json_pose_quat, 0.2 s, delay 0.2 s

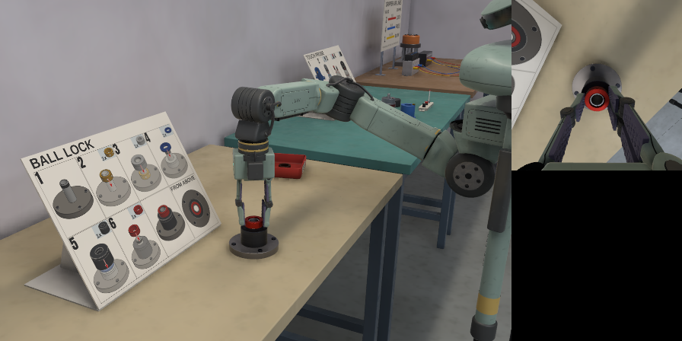R 512 454 937, 0 0 -100, -65 -76 0, 38. Base. Camera -257 1260 1423, 65 -69 -32, -73 -69 0
{"arm": {"position": [0.512, 0.454, 0.937], "rotation": [0.002, 0.937, -0.348, 0.001], "gripper": 0.038}, "base": [0.000, 0.000, 0.000]}

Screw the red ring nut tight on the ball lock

{"arm": {"position": [0.512, 0.453, 0.937], "rotation": [0.001, 0.851, -0.526, 0.000], "gripper": 0.053}}
